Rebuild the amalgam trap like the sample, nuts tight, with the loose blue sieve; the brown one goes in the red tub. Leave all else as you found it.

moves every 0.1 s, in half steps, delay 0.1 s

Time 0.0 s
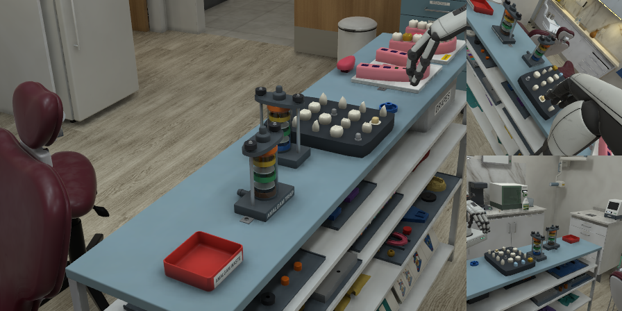C528 R627663649500600500401500513136t521485675i530648677m506649678r482650673l460647646e724577572

hold
B503503500
B511511500
B521521500
B530530500
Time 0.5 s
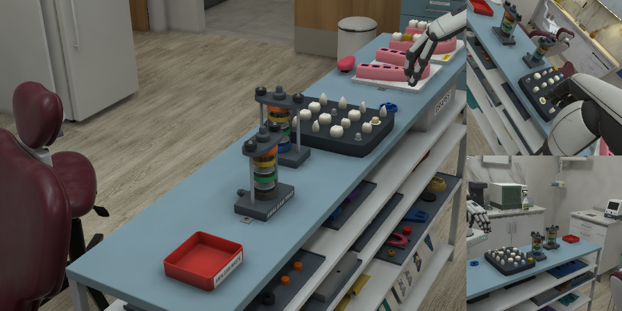C528 R623663645500600500401500513136t521484675i530648677m506649678r482650673l460647646e719577568

B536536500
B540540500
B541541500
B540539500
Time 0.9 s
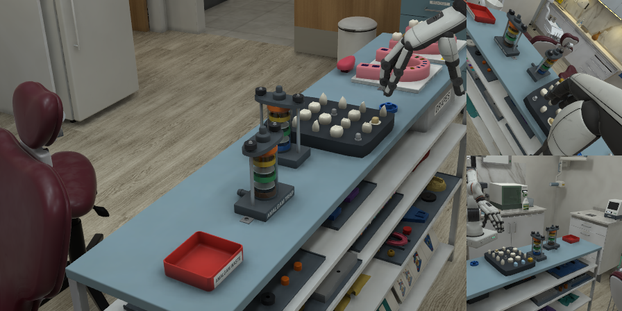C528 R603663630500600500401500513136t521484675i530648677m506649678r482650673l460647646e700577553

B535535500
B528528500
B518518500
B508508500
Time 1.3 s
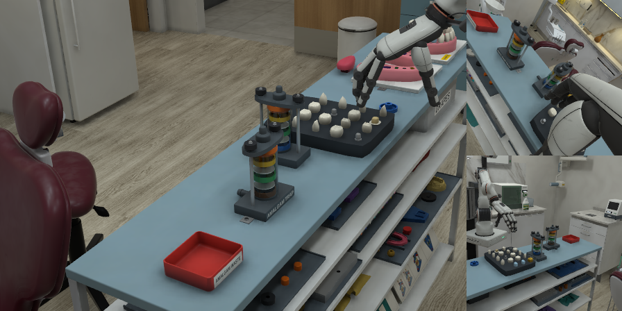C528 R589663619501600501401501513136t521484675i530648677m506649678r482650673l460647646e688577543

hold
hold
hold
hold
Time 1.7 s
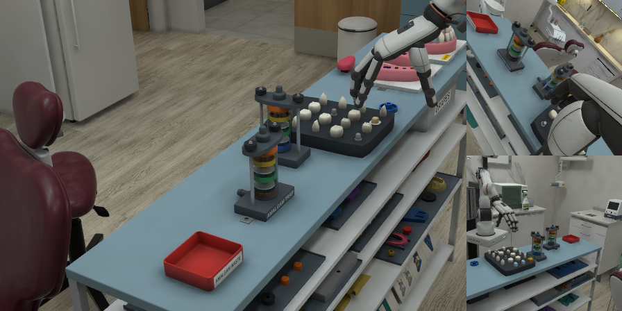C528 R589663619500600500401500513136t521484675i530648677m506649678r482650673l460647646e686577542

hold
hold
Ri501500500m501500500r500478502l501493503
Ri503500500m502500500r500439488l503462509
Rm503500500r503412448l509419487
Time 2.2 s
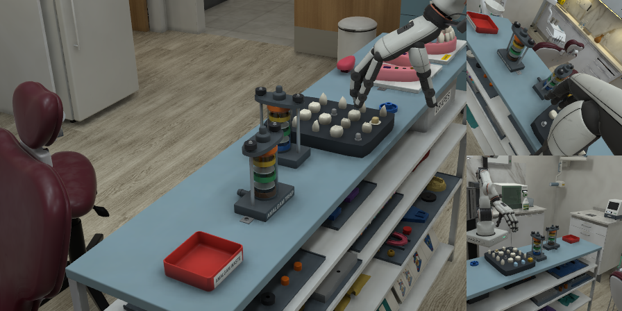C528 R588663619500600500401500513136t521484675i530648677m506649678r482645673l460645647e686577542

Ri503501500r504434425l509417448
Rr503471442l506451435
Rl502489457
Rl500503482
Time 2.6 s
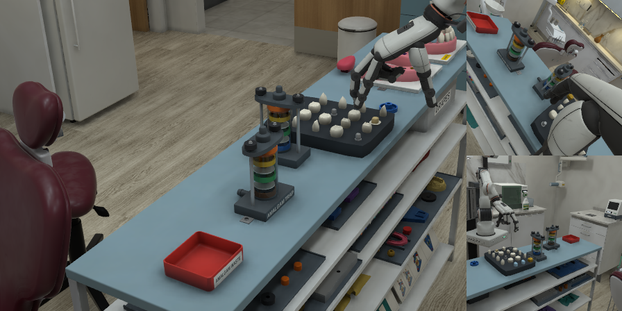C528 R588663618500600500401500513136t521484675i534649677m509649678r486556604l470552604e686577542

Rt500501501i500498501m500498500r500501494l501502493
R491494496500502500500t500507502i500493501m500493500
R481490492498504498500t500511502i500488501m500488500
R475488491498504498500t500511501i500489500m500488500
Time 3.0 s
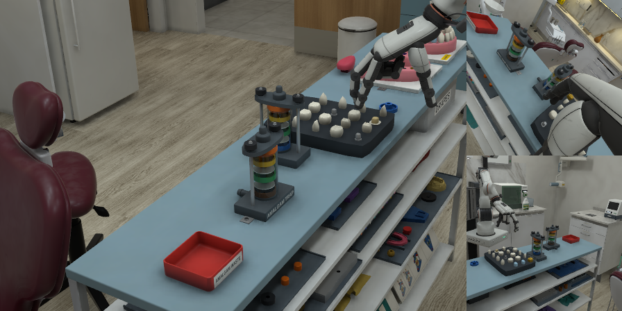C528 R587662618501600500401501514134t521488676i534642678m509645678r486557595l470555585e686577543

R473486493500504498500t500511500i500490500m500488500
R469482490500506498500t500509499i500490499m500488500
R460480484498508498500t500510500i500489500m500488500
R455478483496508497500t500511500i500489500m500488500
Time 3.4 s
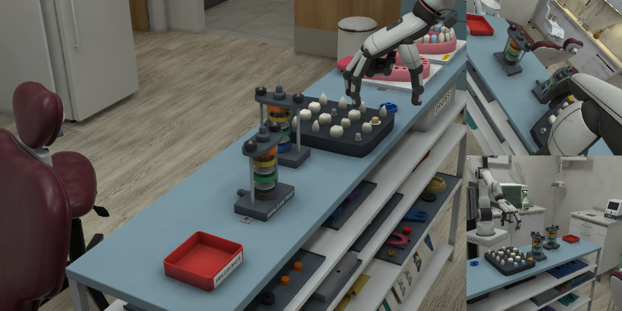C528 R582660616503600500402503517108t522501677i534630678m509630678r486557595l470555585e686576545

R455478483498508498500t500511500i500488500m500488500
R455476483498510498500t500510500i500489500m500488500
R456476483498510498500t500509500i500488500m500488500
R455476483498508498500t500510500i500488500m500488500
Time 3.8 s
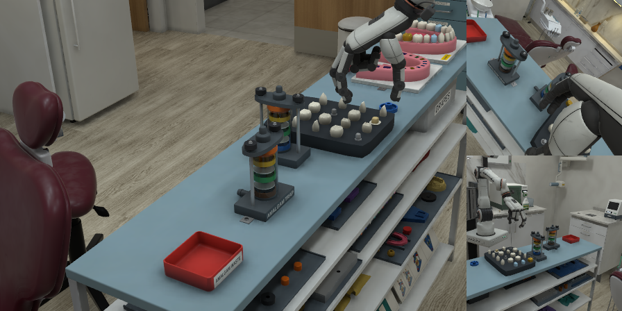C528 R571654611506600497403506525077t522515677i534613678m509613678r486557595l470555585e683575552

R455478483497508495500t500510500i500488500m500488500
R455478483497508495500t500510500i500494500m500495500
R456478483498508498500t500510500i500495500m500495500
R458478484498508498500t500501500
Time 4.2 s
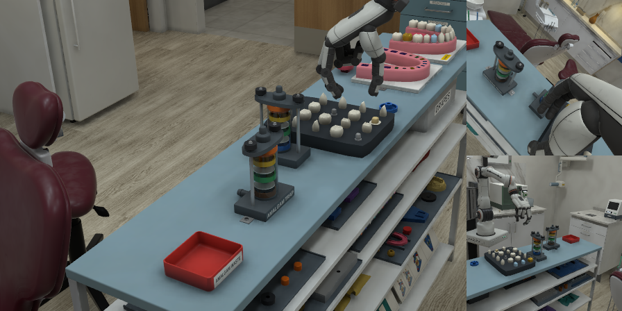C528 R561649608510599495406511531053t522527677i534601678m509601678r486557595l470555585e677574557

R460478486498508498500t501516497i499488498m500488497r500501497l500500498
R464482487498508498500t500503500i500499500m500499500r500500499l500500499
R474486489t500512498i499495499m500496499r500500499
R479488492498504500500t499497501i501505501m500505502r500500501l500500501
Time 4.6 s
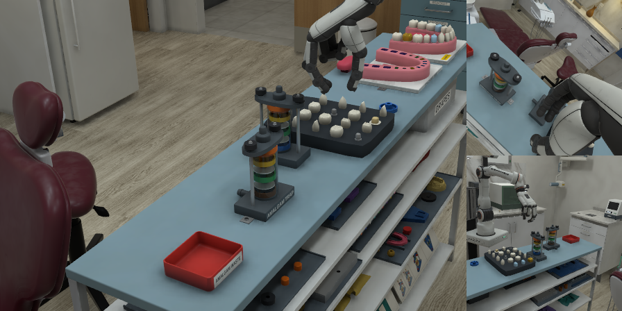C528 R552645604512599494408513537036t522537676i533594678m509595677r486557593l470556584e671573560

R483490494498504500500
R489492496500502500500
hold
Rt500499500
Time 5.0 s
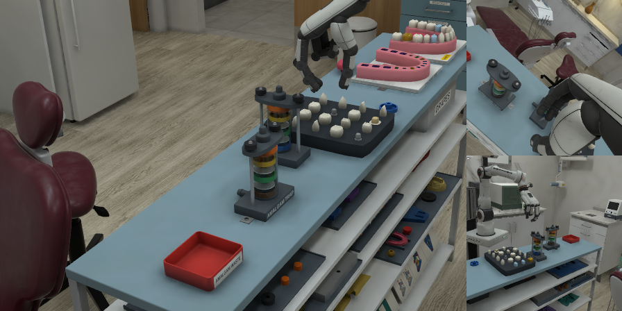C528 R549643603512599493409514539041t521536676i534598678m509598678r486557594l470556584e669573561

hold
hold
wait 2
R504498503
hold
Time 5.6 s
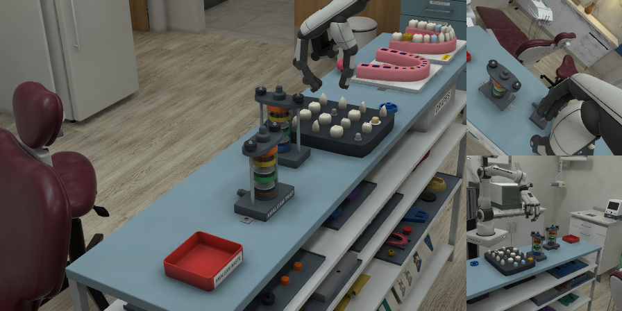C528 R549643603512599493409514539041t521535676i534598678m509598678r486557594l470556584e669573561

hold
hold
R493502495500508500500
R482506490502518502500
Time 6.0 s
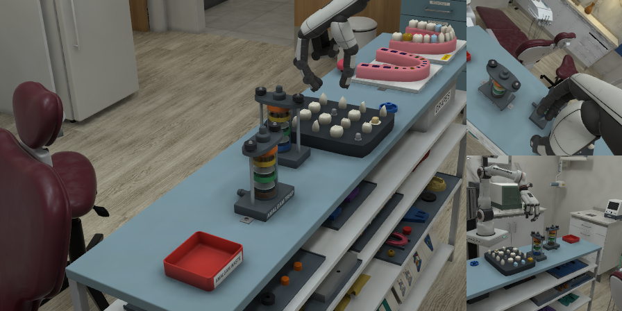C528 R549643603512599493409514540041t521535676i534598678m509598678r486557594l470556584e669573561

R472508486504526503500
R464510485506532501500
R462512484506534501500
R461514482505534503500
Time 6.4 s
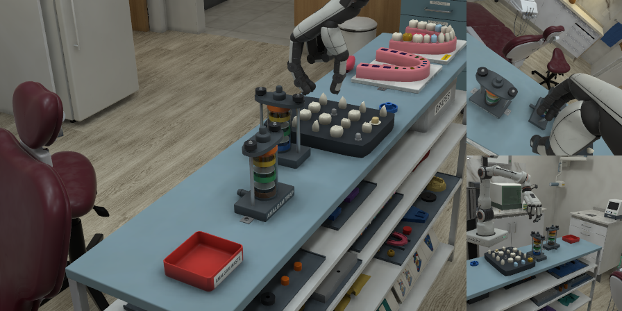C528 R542645600509599493419511558041t521535676i534598678m509598678r486557594l470556584e664574562

R461512482505534503500
R461512480505536503500
R461512480505536505500
R461512482505534503500
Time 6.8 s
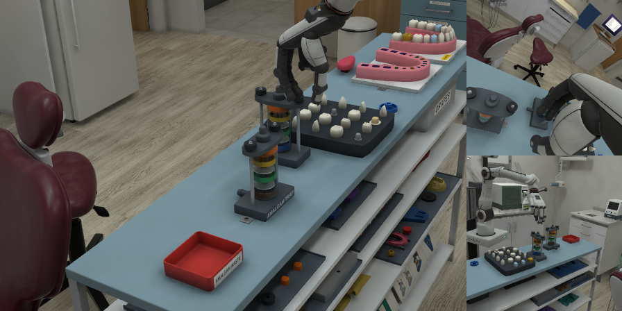C528 R534648596506600495436508576042t521535676i534598678m509598678r486557594l470556584e657574563

R461512482504534503500
R461514482504536503500
R463512482505534503500
R467512483505530503500
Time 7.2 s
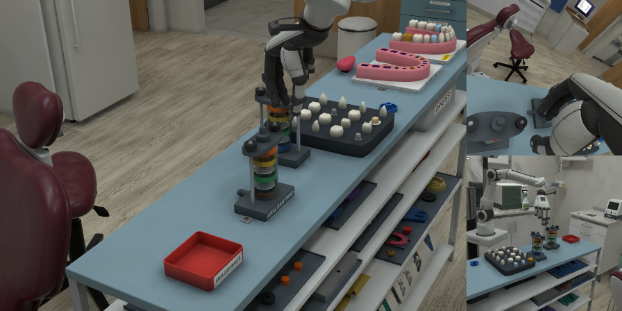C528 R525651592502600497459503591042t521535676i534598678m509598678r486557594l470556584e645577562

R472510486504526501500
R482506490502518500500
R493502496
hold
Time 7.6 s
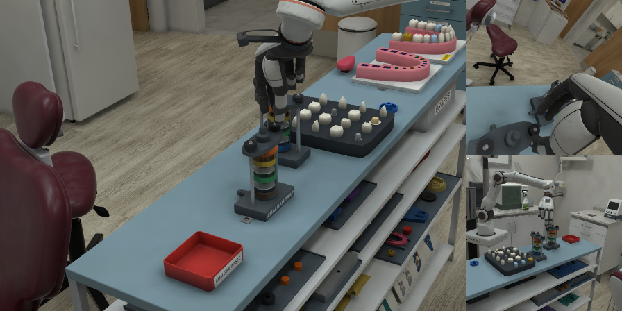C528 R518653589500600501478499598042t521535676i534598678m509598678r486557594l470556584e633581560

hold
hold
R504516501t500502500i500497500m500496500
R506532499500502500500t501505499i499497499m500497499
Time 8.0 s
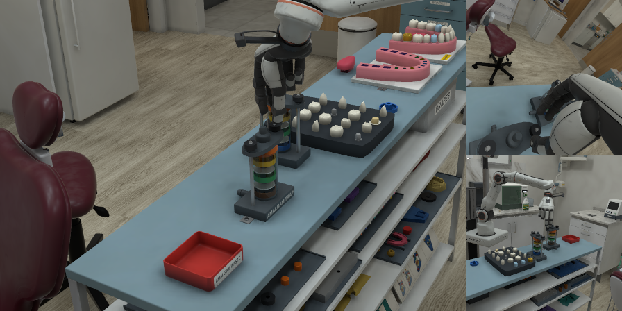C528 R518653589500600500478500597042t521535676i534598678m509598678r486557594l470556584e633581560

R506536499t502522495i498489497m500489496r500500497l501500498
R504530499500500500500t500501500i500499500m500499499r499500500l501500500
R504516501t501515496i499492498m500492497r500500498l500500498
R504506503t503527490i499487496m500487495r500500496l500501497
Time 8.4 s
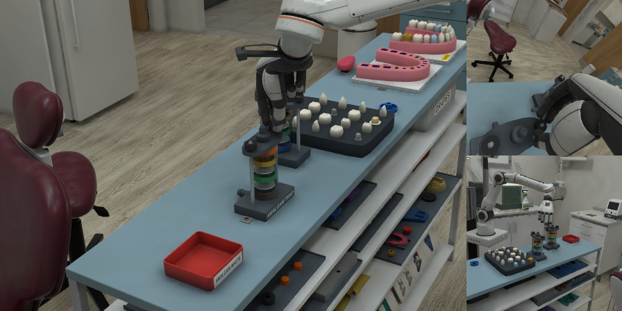C528 R518660589500600500478500598024t522546674i533591677m509591676r486557593l470556583e633581560

Rt503528490l501501496
Rt498489503i501508502m500508503r500500503l501500502
Rt498486504i501510503m500509504r500500503l501499504
Rt498485504i501511503m500510504r500500503
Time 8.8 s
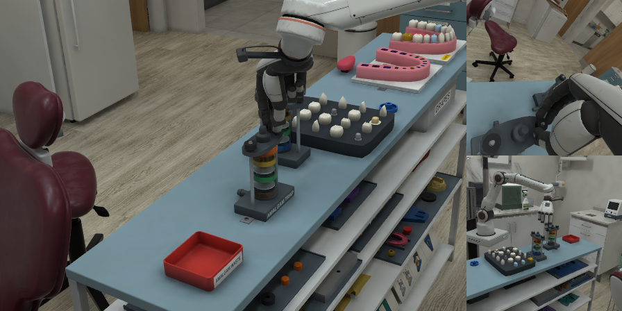C528 R518660588500600500478500598018t523548674i533587676m509588675r486557590l470556581e633581560

Rt498493502i500501501m500500501r500500501
R504504501t499498501i500491500m500490500l500500501
R504502501t499500500i500486499m500486499
R502500500i500494499m500496499
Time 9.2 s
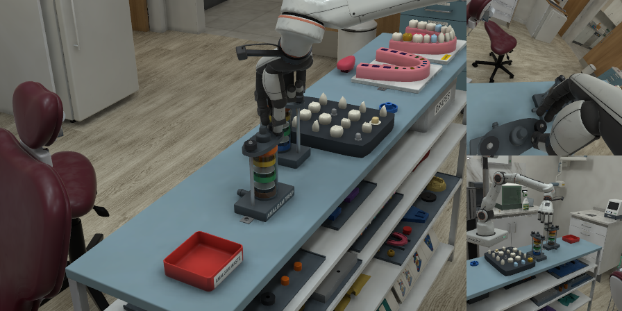C528 R518660589500600500478500598028t522541676i534591678m509589679r486557594l470555585e633582560

Rt500511498i499497499m500498498r500501499l500500498
Rt501524494i498494497m499494496r500500496l501500496
R504500501t503535488i498487495m499487494r500500496
Rt503535487i498486495m499485493r500500496l501501496
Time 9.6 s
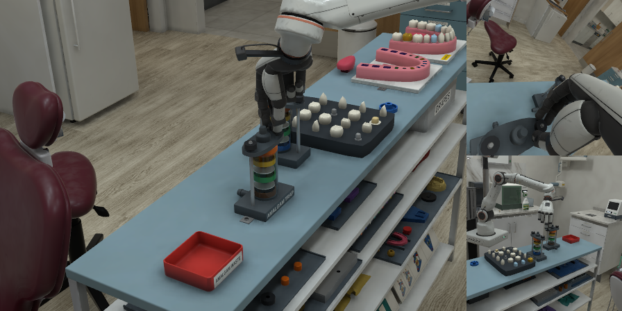C528 R518660589500600500478500598018t522546676i533585677m509586677r486557591l470556582e632582560

R503500505500494500500t503534487i498485495m499484493r500500496l501501496
R503500505500462500500r500500496
R505498505500428500500r500501496l500501497
R505498505500418502500i497487495r500501496l500501497
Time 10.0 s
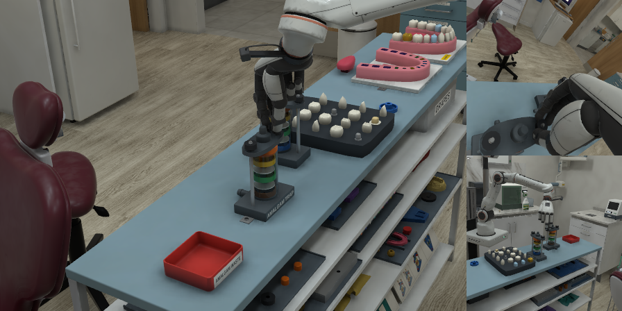C528 R518660589501600500466500594015t522548676i534583677m508585677r486557587l470556578e636580560

R505498505500424502500
R505500505500430502500r499501496l500501497
R505500507500438502500
R505500507499446504500
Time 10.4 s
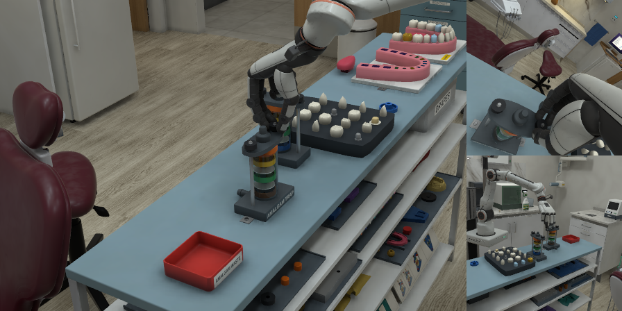C528 R518660588502600500420501560015t524548676i533584677m507584676r486558583l470558575e648576563

R503498507499450504500t499533487m500486494r500502498l500501499
R503498507500452502500
R501498506500462502500
R501498506498480502500r499502499
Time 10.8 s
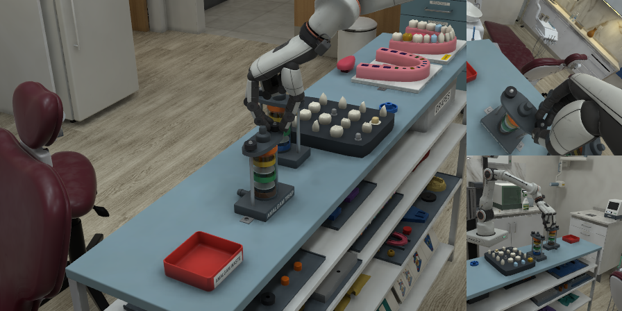C528 R519660589501600501403501525015t524548676i533585677m507584677r486560580l469559573e651576565

hold
hold
Rt498527490i498488496m500489495
R501496506t499510497i499495498m500496498
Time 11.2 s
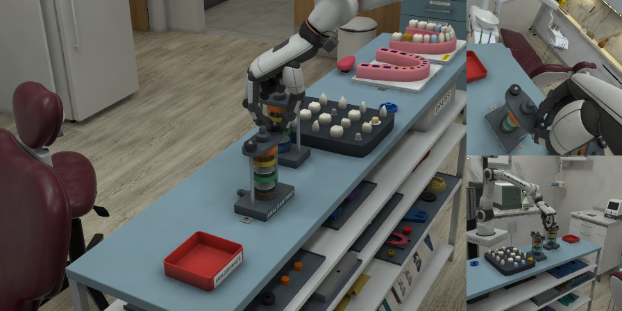C528 R519660589501600499401501516016t524548676i534585677m507584677r485561579l469559573e650576565

Rt500499500i500501500m500501500r500499500
R501498506t500499500i500501500m500501500
Rt500499500i500502500m500502500
R502496502t499499500i500502500m500502500r500501500
R500480500502504500500t499496500i500505500m500505500r500500501l500499501
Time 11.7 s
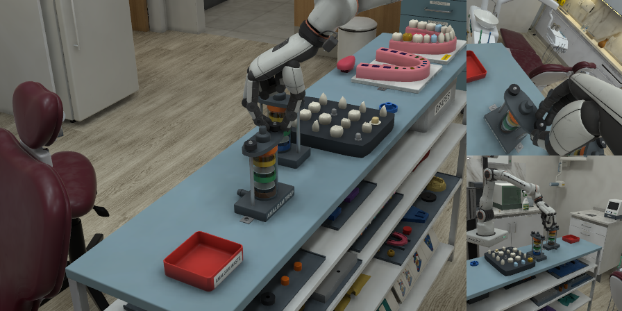C528 R519660589501600500401501516022t525544676i534588677m507587677r486560580l469559573e650576565

R499466496502508500500t497494500i500506501m501506501r500498506l501497504
R493468484500518500500t497494500m501506501r500498505l502496506
R489480475500528500500t498497500r500498509l501498507
R485486473500532500500t499500500
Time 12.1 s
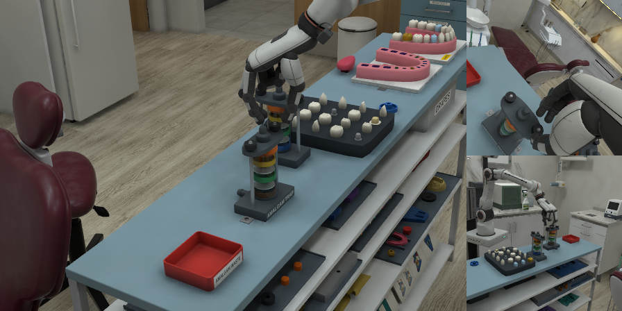C528 R517654587500600500404500527033t522538676i534594678m508593678r486558585l469556577e651575565

R483488472500534500500r500499506l501499504
R483492472502534500500r500500503l501500502
R483494472502534500500r500500503l501500503
R485494473500532500500
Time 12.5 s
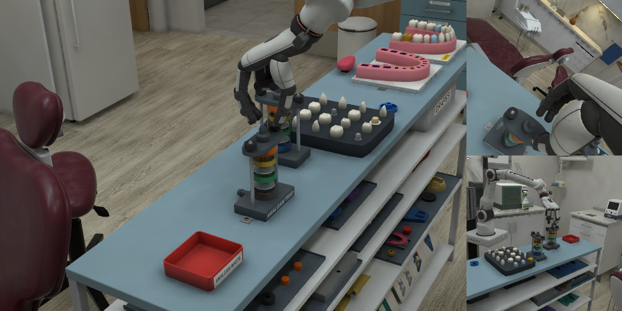C528 R513652581500600500414500551033t522539676i534594678m508594678r486557592l470555582e648576562

R485492473500532500500
R485496473500534500500r500500501
R483498472500534500500
R483500472500532498500
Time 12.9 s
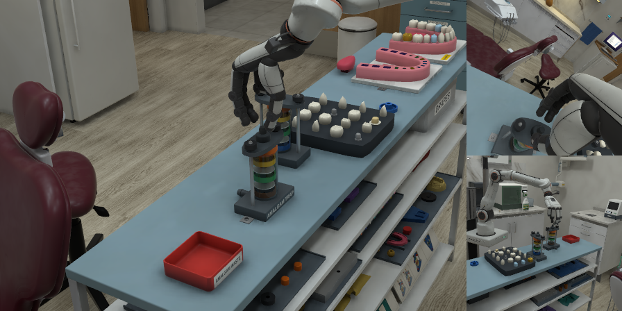C528 R509651575499600500430500571033t522539676i534594678m508594678r486557594l470555584e641578560

R485504473500534498500
R487516473500532498500
R488528477500526498500
R495536487500516500500
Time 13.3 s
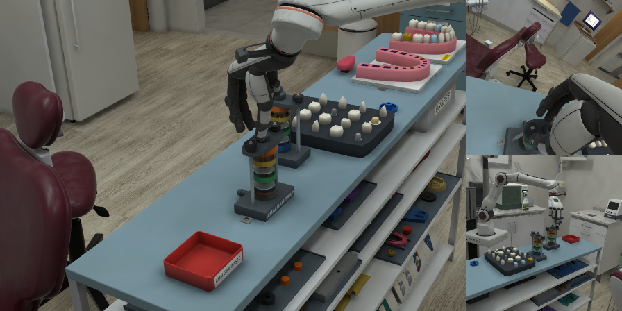C528 R505654568500600500452500587033t522539676i534594678m508594678r486557594l470555584e628584555

R501538496
R504522503
hold
Rm501501501
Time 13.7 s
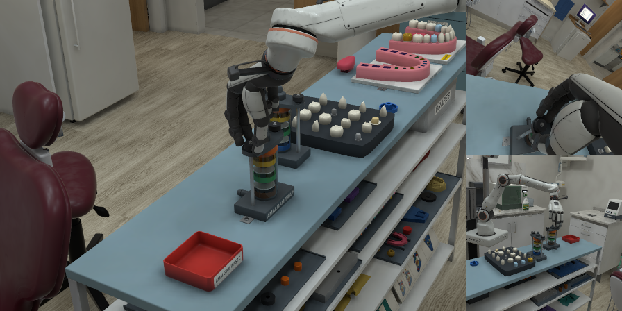C528 R505660568500600500454500589033t522539676i534594678m508593677r486557594l470555584e627585555

R502500500
Rt500502500i500497500m500499501
Rt500508500i500491500m500493500
Rt500511500i500488500m500488500
Rt500510500i500494500m500494500
Rt500499500i500500499m500499500
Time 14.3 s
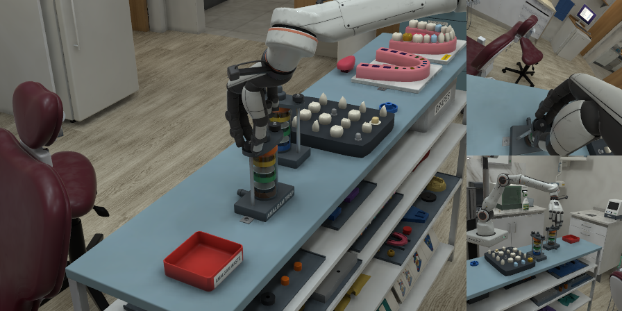C528 R505660568500600500454500589021t522545677i534587679m509587678r486557594l470555584e627585555

Rt501512496i498492497m499495497r500500498l500500499
Rt502525491i497485495m499488495r500500496l501500496
Rt504536486i496479493m499483492r500500496
R504498501500494500500r500500496l501501496
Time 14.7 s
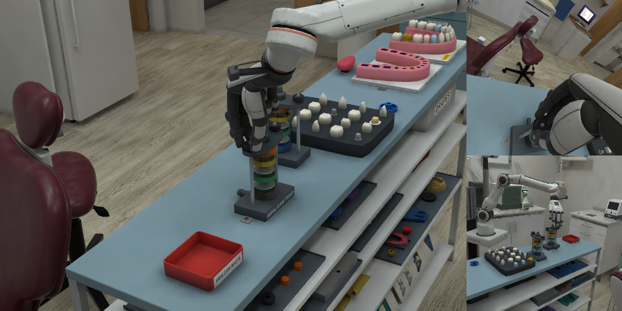C528 R505660568500600500453499588017t521548676i534586679m508585677r486557591l470555582e627585555

R504498503500462498500i496478492r500500496l501501496
R504498503498428498500r500500496
R503498505498422500500r500501496l500501497
R503498505498432502500t501533487i496482493m500484493r500501496l500501497
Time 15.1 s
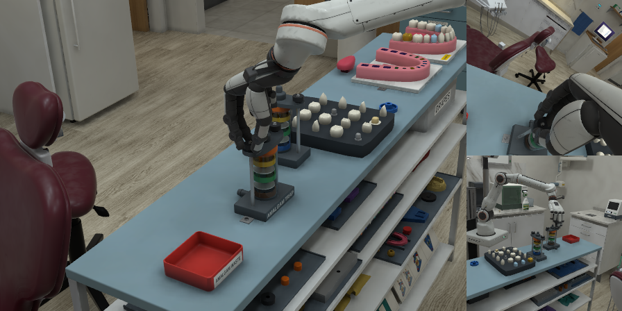C528 R505660567501600501431500572014t523549676i535584678m508584677r486557587l470556578e633581557

R504498503498440502500
R504498503498442502500r499501496l500501497
R502498502498446502500
R502498502498448502500
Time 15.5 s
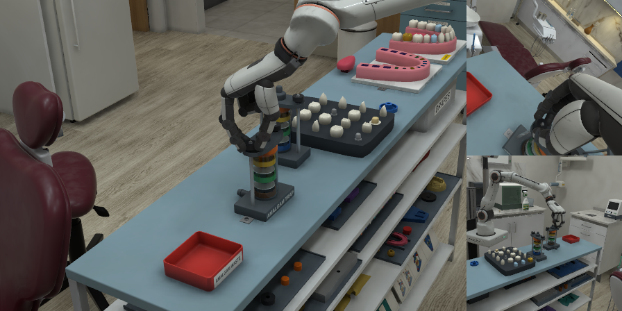C528 R506660568502600501403501526013t524549676i535583678m509584677r486558582l469558574e640579562

R502498502498450502500r500502498l500501499
R502498502497454504500
R502498502497472504500
hold
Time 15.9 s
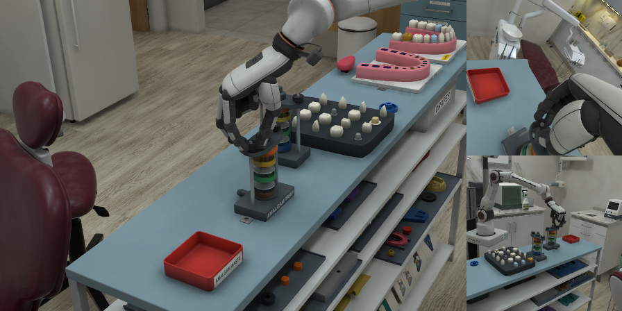C528 R506660568501600501400501492013t524549676i535583678m509584677r486560580l469559572e639579564

Rt499533486r499501499
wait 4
Rt499517495i497491497m500492497
R502496500t501500500i500499500m500499500
Rt500499500i500501500m500501500
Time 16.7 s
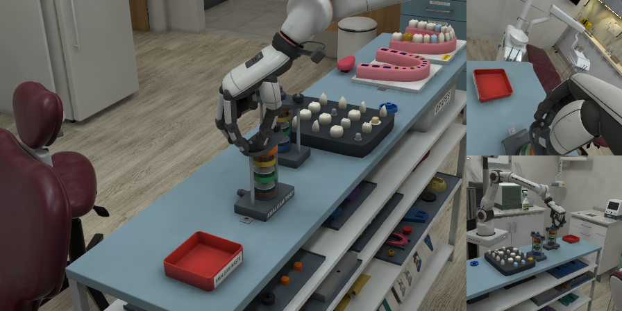C528 R506660568501600500400501490015t524548676i535584678m509585677r485561579l469559572e639579564

R502498500t500499500i500501500m500502500
Rt499499499i500502499m500502499
R502496500t500498500i500503500m500503500
R504480501t499491500i500511499m500509500r500500504l501498503
R510460500500504500500t498484500i499515500m500515500r500498505l501497505
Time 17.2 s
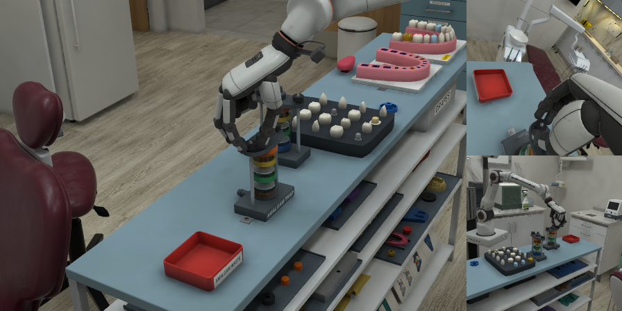C528 R505659568501600500400501490022t524545676i535587678m509588677r485561579l469559572e639579564

R525452497502516500500t498482500i499517500m500517500r500497510l501497508
R540454496500526500500i499512500l500500505
R546458495500530500500m500506501r500500505l501500503
R548466493500532500500r500500503l501500502
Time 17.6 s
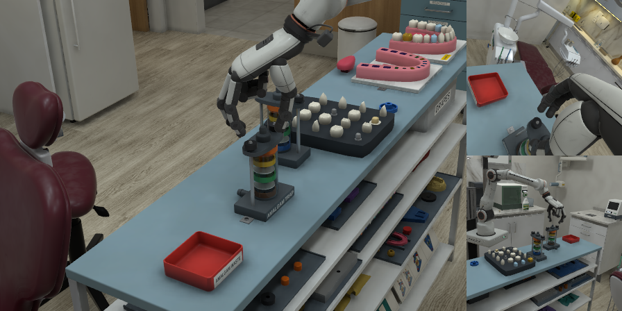C528 R513649567500600499400500507059t521526676i534606678m509606677r485558590l469557580e649576562

R546482493502532498500r500500503l501500502
R546498493502530498500r500500503l500500502
R531532496500520498500r500500502l500500502
R519562498500510498500
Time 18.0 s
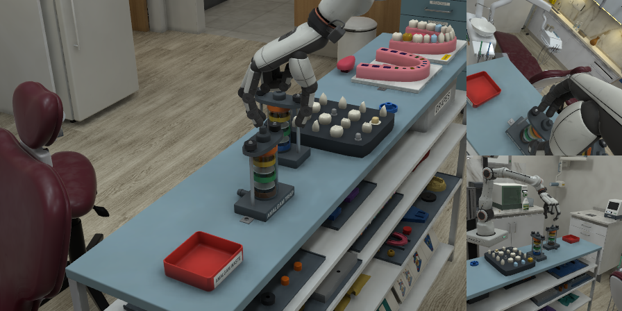C528 R521649566499600500404499528061t522525676i534607678m509607678r486558593l469556583e658574561

R506564499l501499502
R504546501
R504522501
R502504500
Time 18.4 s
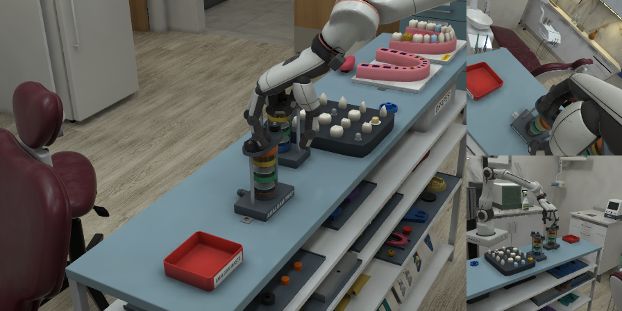C528 R522660566500600500404500529060t522525676i534607678m509607678r486557593l470555585e656574561

hold
hold
Rm497490500
Rm496488502
Rm498478492
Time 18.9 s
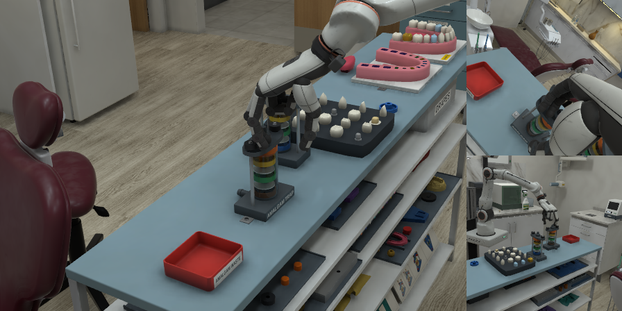C528 R522659566500600500404500529060t522525676i534607678m508605678r486557593l470555585e656574561

Rm500478491
Rm501479490
Rm501481488
Rm501482487
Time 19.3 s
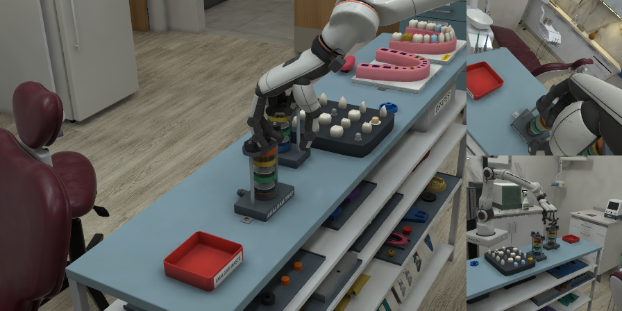C528 R522659566500600500404500529045t522525676i534607678m506576669r486557593l470555585e656574561

Rm501483486
Rm501484485
Rm500486484
Rm500487484
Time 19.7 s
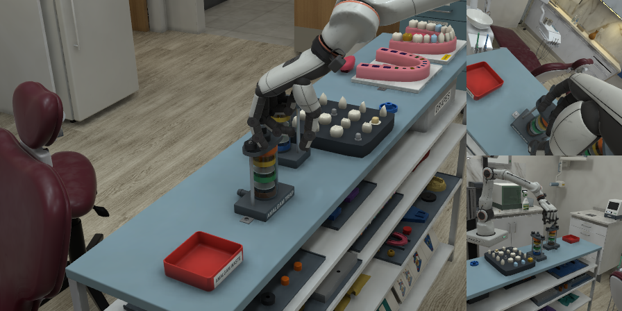C528 R522659566500600500404500529033t522526676i534607678m508553649r486557593l470555585e656574561

Rm500488483
R501498506m500490483
R489500526m500495487
R475500542m500499490
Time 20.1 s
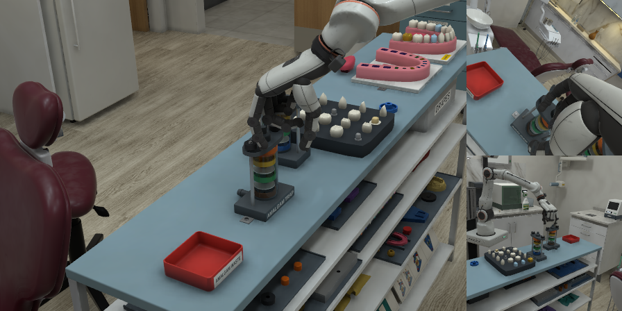C528 R522659566500600500404500529027t522525676i534607678m508539630r486557593l470555585e656574561

R461502533i500503501m500501493
R453502509m500501493
R460502478m500502493
R477502453m500502494
